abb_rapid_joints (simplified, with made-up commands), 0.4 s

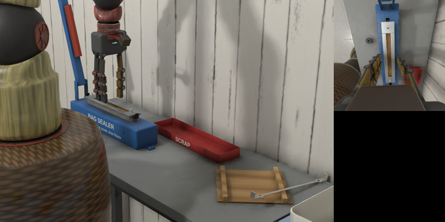R joints -42 13 33 101 0 33 -56, 405 335 118, -1 -1 -100, 99 13 -1, 51. Torso joints 250. Camera -273 -989 576, 52 79 -33, 84 -55 0
MoveAbsJ [-41.8,13.2,33.2,100.9,-0.2,32.8,-55.5], v10, fine, tool0;
g_MoveTo 50.9;
Set_torso [250.5];

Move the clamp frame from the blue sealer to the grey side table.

MoveAbsJ [-41.7,13.2,33.6,101.2,0.1,31.8,-55.9], v10, fine, tool0;
